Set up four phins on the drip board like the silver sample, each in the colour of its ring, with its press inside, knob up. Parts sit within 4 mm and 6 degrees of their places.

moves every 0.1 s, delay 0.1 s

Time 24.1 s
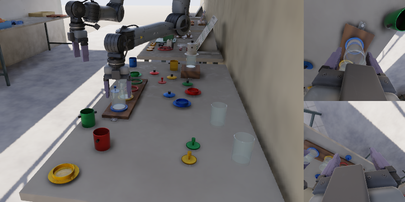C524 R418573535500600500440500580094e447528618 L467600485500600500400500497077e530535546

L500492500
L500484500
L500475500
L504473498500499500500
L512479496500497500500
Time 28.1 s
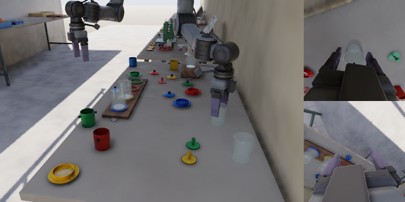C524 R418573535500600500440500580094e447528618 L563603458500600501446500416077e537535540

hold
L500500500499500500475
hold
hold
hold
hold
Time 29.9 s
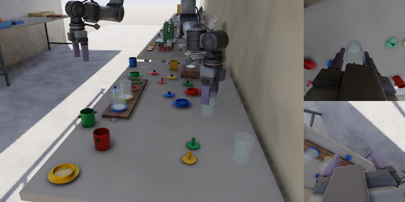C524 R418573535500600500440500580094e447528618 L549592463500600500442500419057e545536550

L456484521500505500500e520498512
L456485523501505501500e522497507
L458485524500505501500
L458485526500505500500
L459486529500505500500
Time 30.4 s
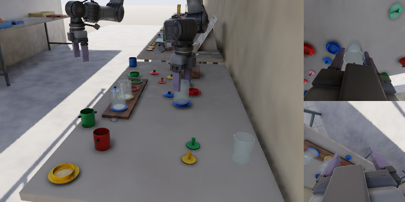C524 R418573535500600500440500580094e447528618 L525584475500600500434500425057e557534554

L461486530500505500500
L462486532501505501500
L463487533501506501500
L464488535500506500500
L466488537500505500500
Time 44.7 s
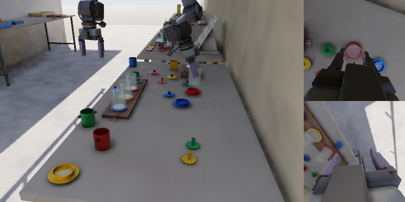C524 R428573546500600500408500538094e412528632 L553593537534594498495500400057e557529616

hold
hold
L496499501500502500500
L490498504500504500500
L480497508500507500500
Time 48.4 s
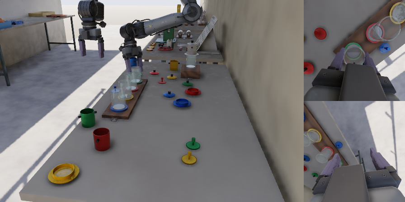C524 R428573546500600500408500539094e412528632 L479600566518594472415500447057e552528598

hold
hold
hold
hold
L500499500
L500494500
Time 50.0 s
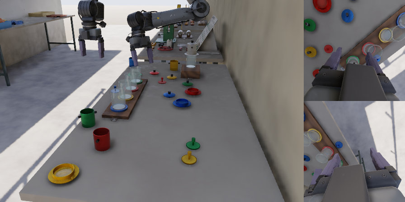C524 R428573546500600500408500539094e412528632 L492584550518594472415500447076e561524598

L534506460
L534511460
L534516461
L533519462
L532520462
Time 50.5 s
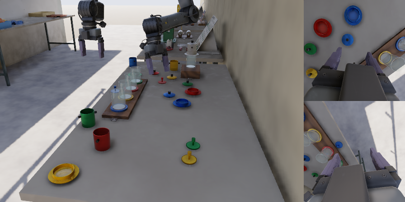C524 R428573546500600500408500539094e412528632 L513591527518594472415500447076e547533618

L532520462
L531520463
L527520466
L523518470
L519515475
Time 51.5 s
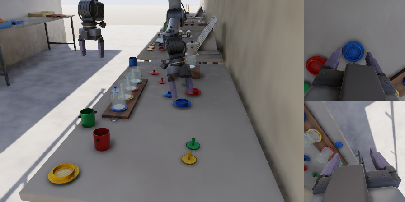C524 R428573546500600500408500539094e412528632 L535606502518594472415500447076e532534605

L500500500
hold
L500501500
L500505500
L500510501
L500514501
L500515500
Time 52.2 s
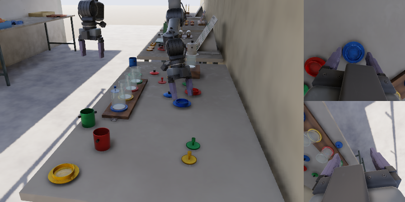C524 R428573546500600500408500539094e412528632 L535608502518594472415500447076e531534605

L500511500
L500507500
L500504500
hold
hold
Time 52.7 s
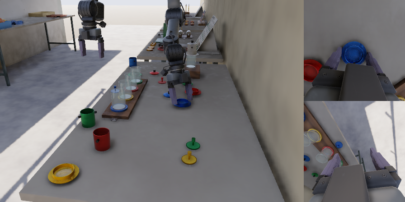C524 R428573546500600500408500539094e412528632 L535614502518594472415500447076e530534603

L500500500500500500477
hold
hold
hold
hold
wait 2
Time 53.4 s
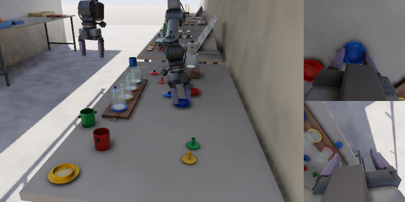C524 R428573546500600500408500539094e412528632 L535614502518594472415500447058e530534603

hold
L500499500500500500494
L500494500
L499489500
L493482498500501500500
L485477496500503500500
L472474493500505500500
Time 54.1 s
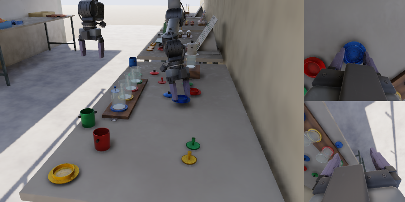C524 R428573546500600500408500539094e412528632 L532606501517594471414500449058e531534605

L463474491500507500500
L457474489500508500500
L456475489500508500500
L456475488500508500500
L455477488500508500500
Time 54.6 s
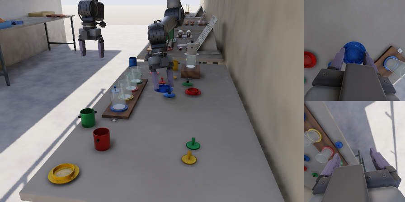C524 R428573546500600500408500539094e412528632 L512593496514594469408500460058e529533600

L454478488500508500500
L453480489500509500500
L453486489500509500500
L454493489500508500500
L457500490500508501500
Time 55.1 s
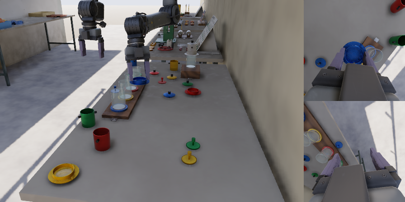C524 R428573546500600500408500539094e412528632 L486583489509594467403501476058e522530589

L460505491500508501500
L468506492500506500500
L475505494500504500500
L484504496500503500500
L490503498
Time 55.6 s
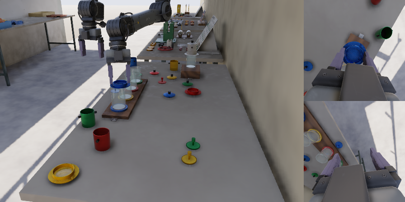C524 R428573546500600500408500539094e412528632 L468586485505594466401501487058e510525581

hold
hold
hold
hold
L500503500
L500507500
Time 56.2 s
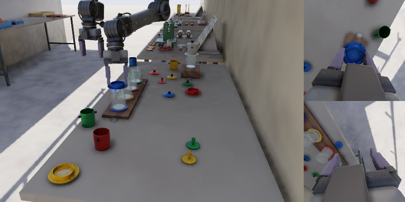C524 R428573546500600500408500539094e412528632 L467587484505594466401501487058e509524580

L500509500
L500510500500501501500
L500508500
L500505500500500500500
L500502499
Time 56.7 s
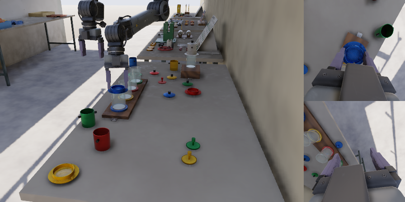C524 R428573546500600500408500539094e412528632 L467591484504594466401500488058e508524580

hold
hold
hold
L501501500500500500518
hold
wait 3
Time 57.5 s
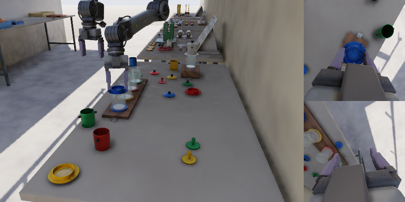C524 R428573546500600500408500539094e412528632 L467591484504594466401500488070e508523580

L500500501
hold
hold
L500497499
L500491500
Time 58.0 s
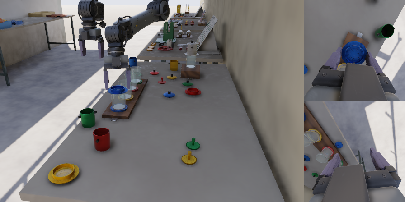C524 R428573546500600500408500539094e412528632 L467591484504594466401500488076e508524580

L502485501
L506481504501500500500
L515483509502500500500
L527489516503500500500
L538496523505500500500
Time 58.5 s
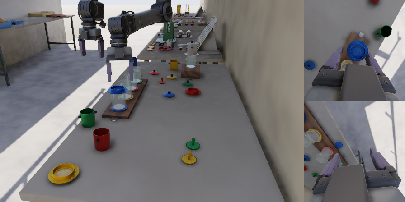C524 R428573546500600500408500539094e412528632 L474582488504595469401500488076e514527585

L544498527506500501500
L547502527505500501500
L547509528505500500500
L546514529506500500500
L545515528506500500500
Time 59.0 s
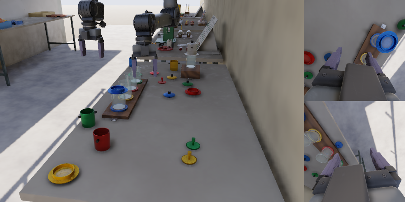C524 R428573546500600500408500539094e412528632 L498585504502598479401500488076e524534602

L545516527506500500500
L546517527505500500500
L545517527505499501500
L545518527506499500500
L544519527506500500500
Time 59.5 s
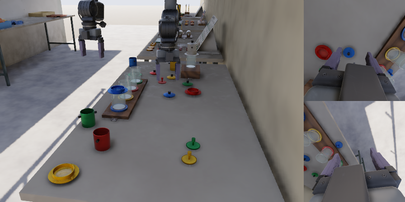C524 R428573546500600500408500539094e412528632 L521593518501599488401500488076e525536614

L544520527505500500500
L542519526505500500500
L539518524505500500500
L534516519504500500500
L527514516503500500500
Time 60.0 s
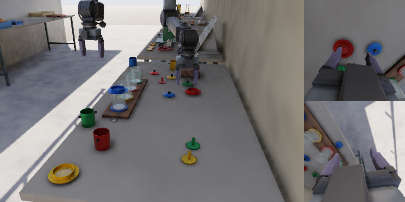C524 R428573546500600500408500539094e412528632 L544604532500600497401500488076e524536621

L519510512502500500500
L512506507
L507503503501500500500
hold
hold
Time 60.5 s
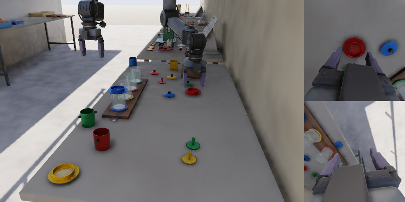C524 R428573546500600500408500539094e412528632 L551608537500600500401500488076e524536622

hold
L500504500
L500509500
L499513500
L499514500
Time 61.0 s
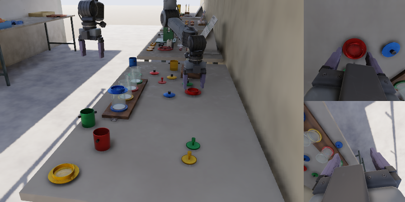C524 R428573546500600500408500539094e412528632 L551610537500600500401500488076e525536621

L500511500
L501506500
L500502499
L500501500
hold
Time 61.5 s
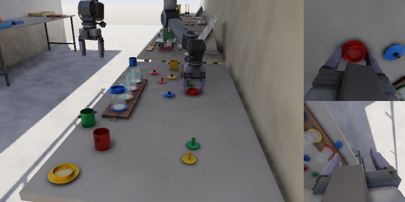C524 R428573546500600500408500539094e412528632 L551615537500600500401500488076e525536620

hold
L500500500500500500477
hold
hold
hold
hold
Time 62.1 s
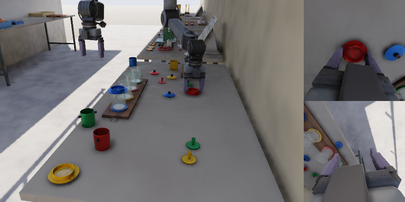C524 R428573546500600500408500539094e412528632 L551615537500600500401500488063e525536620

hold
L500499500
L500494500500500500494
L498488500
L491480500
L481475501
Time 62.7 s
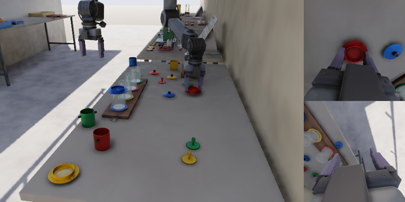C524 R428573546500600500408500539094e412528632 L551611537500600500401500488058e524536622

L469473502
L459473502
L453474502
L452476502
L451478502
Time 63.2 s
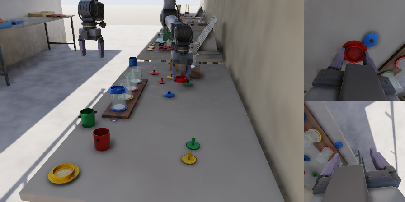C524 R428573546500600500408500539094e412528632 L533597538500600500401500488058e524536627

L450479502
L449480502
L449482502
L448487502
L448492502
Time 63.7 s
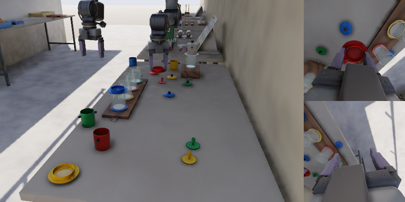C524 R428573546500600500408500539094e412528632 L502585539501600500401501488058e528536624

L451499503
L455505502
L463506502
L472505501
L482505501
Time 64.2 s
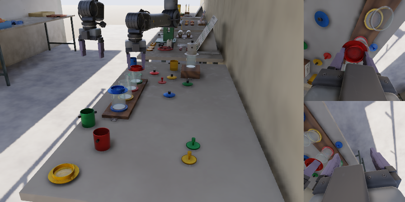C524 R428573546500600500408500539094e412528632 L480586540501600500401501488058e525536617

L489503501
L495501500
hold
hold
hold
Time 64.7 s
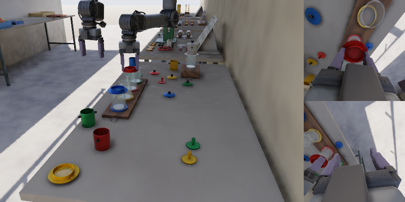C524 R428573546500600500408500539094e412528632 L474587540500600500401500488058e523536615

L500503500
L500507500
L500509501
L500510501
L501508500
L501505499
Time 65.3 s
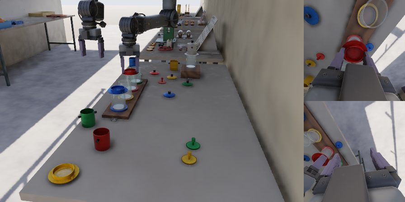C524 R428573546500600500408500539094e412528632 L474591540500600500401500488058e523536616

L500502500
hold
hold
hold
L500500500500500500518
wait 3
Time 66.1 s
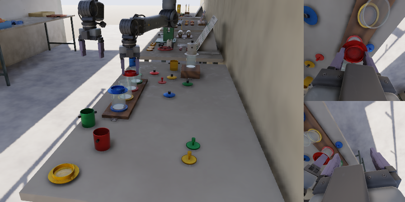C524 R428573546500600500408500539094e412528632 L474592540500600500401500488058e522536616

hold
hold
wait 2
L500497500
L500492500
L500486502
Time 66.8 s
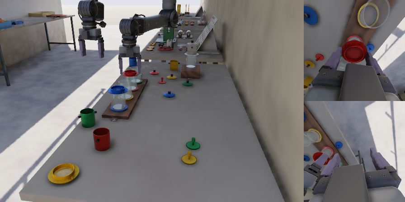C524 R428573546500600500408500539094e412528632 L474591540500600500401500488076e523536616

L500480505
L500481515
L500487528
L501494541
L501499549
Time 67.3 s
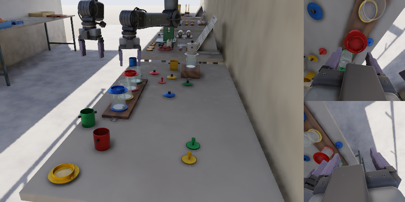C524 R428573546500600500408500539094e412528632 L474583549500600500401500488076e530536622

L500502552
L500505552
L500510551
L500515549
L500522546
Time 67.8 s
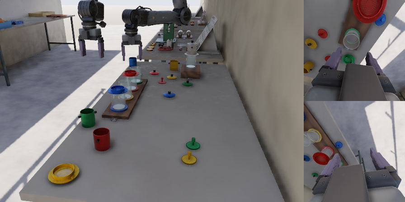C524 R428573546500600500408500539094e412528632 L474586577500600500401500488076e547532633

L500529543
L500532539
L500531535
L500526529
L500521523
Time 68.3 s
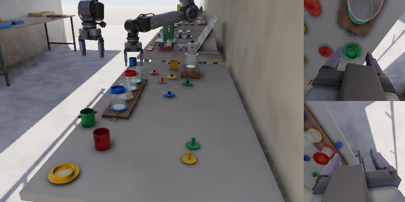C524 R428573546500600500408500539094e412528632 L474602599500600500401500488076e554529635

L500515516
L500509511
L500505506
hold
hold
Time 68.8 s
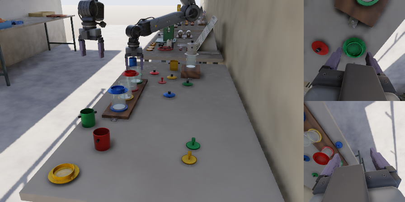C524 R428573546500600500408500539094e412528632 L474608606500600500401500488076e555529635

hold
L500500500
L500501500
L500505500
L500509500
L500512500e497501501
L500514500
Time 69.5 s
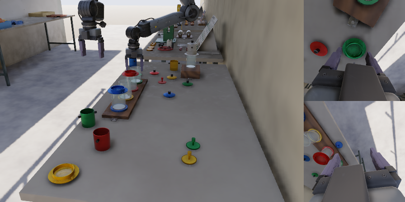C524 R428573546500600500408500539094e412528632 L474610606500600500401500488076e554529636

L500511499
L500506500
L500503500
hold
hold
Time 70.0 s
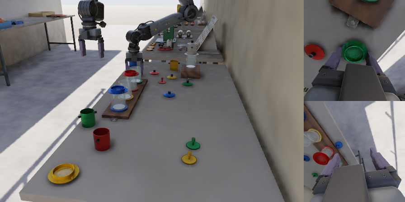C524 R428573546500600500408500539094e412528632 L474615605500600500401500488076e552530637

hold
L500500500500500500477
hold
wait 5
L500500500500500500494
L500497500
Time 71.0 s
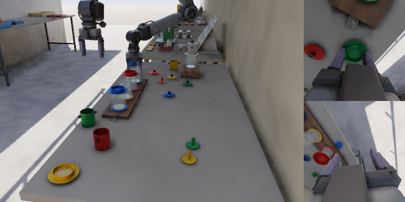C524 R428573546500600500408500539094e412528632 L474615605500600500401500488058e552530637

L500492500
L501482497
L501471493
L501463486
L502459477
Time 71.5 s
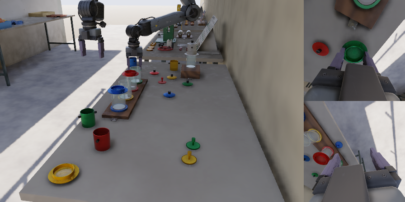C524 R428573546500600500408500539094e412528632 L474605604500600500401500488058e555529635

L503458473
L503461474
L502471472
L503483468
L503494464
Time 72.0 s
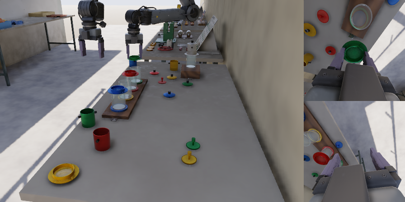C524 R428573546500600500408500539094e412528632 L476585587500600501401500488058e552530635

L504502461
L503505462
L503505469
L503505478
L502505486
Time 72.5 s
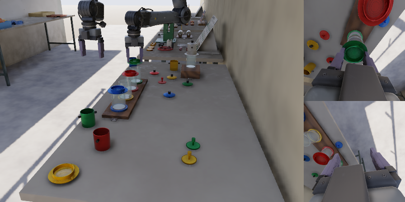C524 R428573546500600500408500539094e412528632 L478586570500600501401500488058e542533634

L500503493
L500501497
hold
hold
hold
L500502500
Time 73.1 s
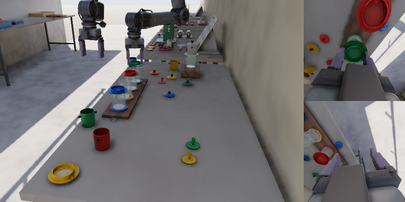C524 R428573546500600500408500539094e412528632 L478588567500600500401500488058e539534633

L500506500
L500509500
L500510500
L501508500
L500505500
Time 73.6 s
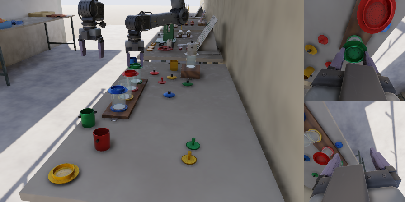C524 R428573546500600500408500539094e412528632 L478592567500600500401500488058e538534634

hold
hold
hold
L500500500500500500515
hold
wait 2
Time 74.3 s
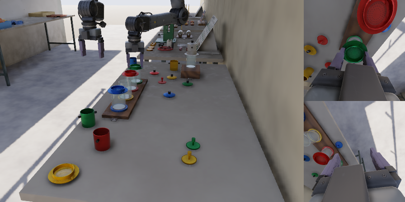C524 R428573546500600500408500539094e412528632 L478592567500600500401500488066e538534634

hold
hold
L500497500
L500493500
L500487501
L500481504500499500500
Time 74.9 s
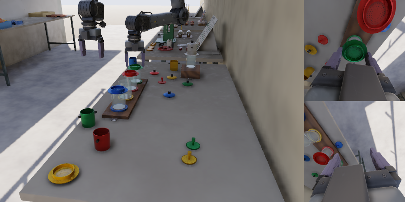C524 R428573546500600500408500539094e412528632 L478590567500600500401500488073e539534633

L499481512
L498487523500498500500
L496494535500497500500
L495498545500496500500
L494501548500495500500
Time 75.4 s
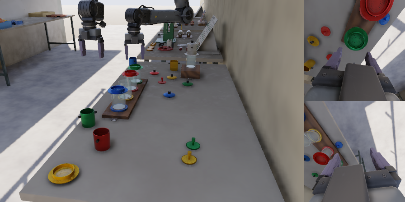C524 R428573546500600500408500539094e412528632 L477583579500600500401500484073e550531633

L494504549500495500500
L494506550501495500500
L494506550501495501500
L493507550501496501500
L493509550500496500500
